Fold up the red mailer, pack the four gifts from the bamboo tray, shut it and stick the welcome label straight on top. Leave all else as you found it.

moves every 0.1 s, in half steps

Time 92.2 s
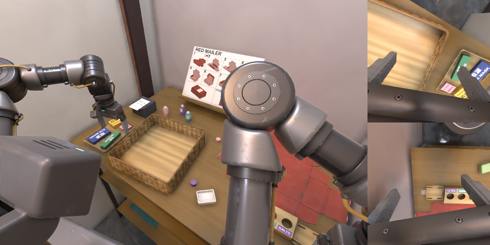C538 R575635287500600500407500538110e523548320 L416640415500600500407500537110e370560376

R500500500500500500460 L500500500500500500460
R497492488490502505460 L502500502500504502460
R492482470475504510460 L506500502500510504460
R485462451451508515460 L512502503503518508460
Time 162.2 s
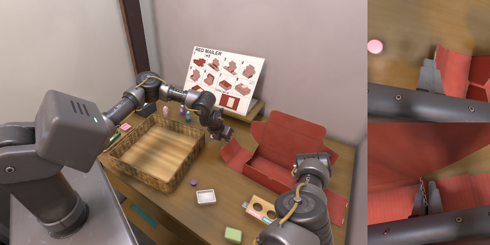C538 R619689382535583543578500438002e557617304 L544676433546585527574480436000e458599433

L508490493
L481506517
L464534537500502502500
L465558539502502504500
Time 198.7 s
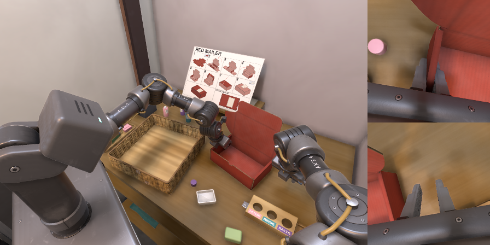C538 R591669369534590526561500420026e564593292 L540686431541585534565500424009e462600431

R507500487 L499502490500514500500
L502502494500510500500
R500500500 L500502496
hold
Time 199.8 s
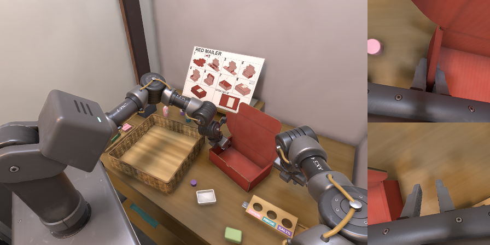C538 R591669368534590525560500420026e564593291 L540686430542585532560500420009e460600431

hold
hold
L500502500502502498519
hold
L500502500500500500500
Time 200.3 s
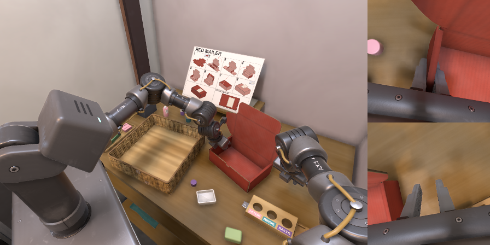C538 R591669368534590525560500420026e564593291 L540686430543585532560500420009e460600432

R500500500
hold
hold
hold
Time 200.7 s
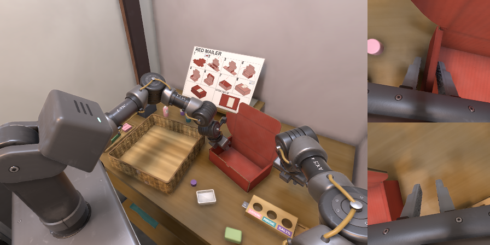C538 R591669368534590525560500420026e564593291 L540686430542585531560500420028e460600432

hold
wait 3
L500492500
L500482498
L500474498
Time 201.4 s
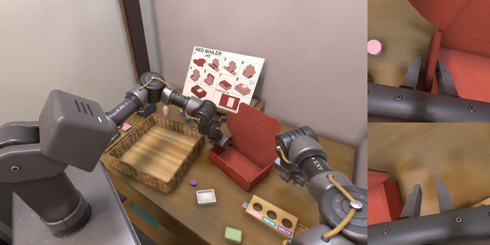C538 R591669368534590525560500420026e564593291 L540684430542585532560500420028e460599432

L498476498
L500484498
hold
hold
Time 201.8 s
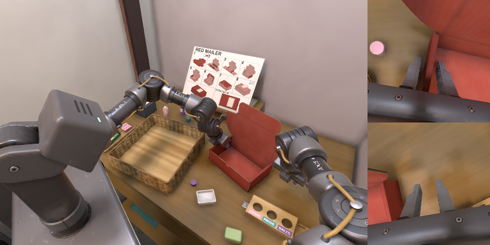C538 R591669368534590525560500420026e564593291 L540681429543585532560500420028e460597432

hold
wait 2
L498500500
L496498498
L496496496
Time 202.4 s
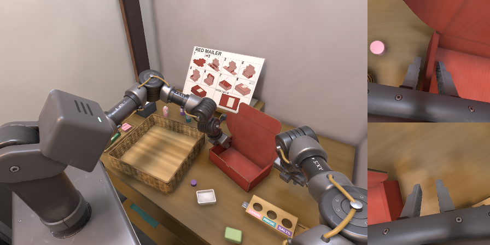C538 R591669368534590525560500420026e564593291 L540681429543585532560500420028e459597432

hold
hold
hold
R500498500 L500498500
R500488500e500486500 L500488500e500484500
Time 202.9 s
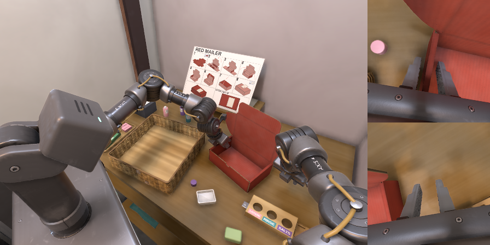C538 R591669368534590525560500420026e564593291 L539681429543585532560500420028e459597432

R500474500e500472500 L500474500e500470500
R500460500e500458500 L500458500e500456500
R498450498e500450500 L498450498e498450500
R498438500e498442498 L498440500e498444500
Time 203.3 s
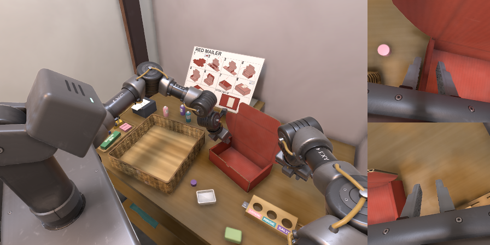C538 R591660368534590525560500420026e564585291 L539672429543585532560500420028e459589432

R500438500e498444498 L498440500e498444500
R500446500e500450498 L500446500e498450500
R500452500e500452500 L500450500e500452500
R500454498e500452500 L500452500e500452500
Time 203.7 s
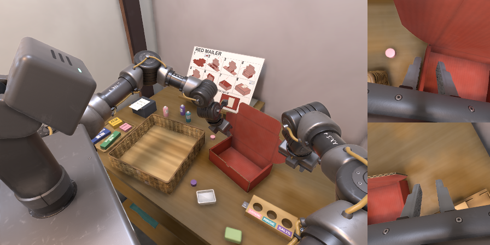C538 R591650368534590525560500420026e564574291 L539662429543585532560500420028e459578432

R500454500e500454500 L500452500e500452500
R500452500e500454500 L500454500e500454500
R500454500e500454500 L500456500e500456500
R500460500e500458500 L500460500e500458500
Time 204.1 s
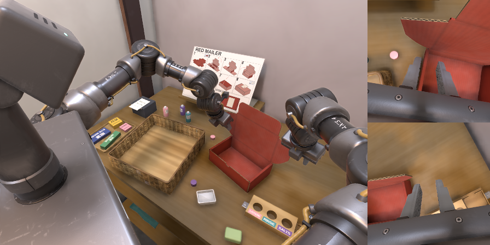C538 R591639368534590525560500420026e564565291 L539651429543585532560500420028e459569432

R500470500e502464500 L500468500e502464500
R500484500 Le502478500
L500496500
hold
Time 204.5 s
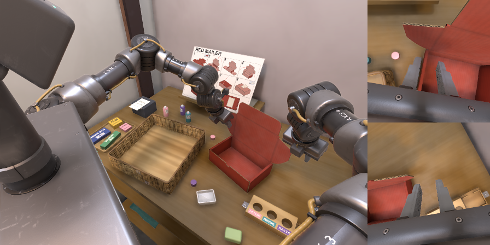C538 R591637368534590525560500420026e564560291 L539648429543585532560500420028e459564432

R500498500
hold
hold
L476502498500498500522
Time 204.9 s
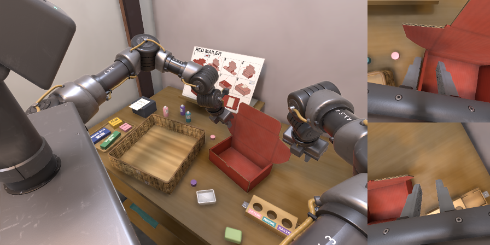C538 R591636368534590525560500420026e564560291 L539648429543585532560500420028e459564432

L448508496500496500500
L413514494498492502500
L389516496496490502500
L371518497496488504500
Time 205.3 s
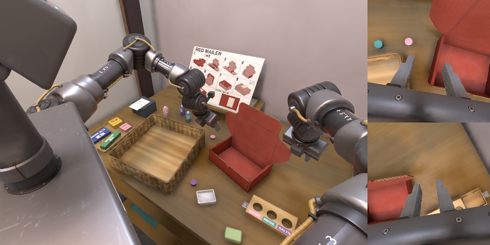C538 R591636368534590525560500420026e564560291 L521651428540586533564499424050e450564437

L364518499494488504500e418500534
L360516506494486504500e408498532
L361514514494486504500e402502529
L361510520496486504500
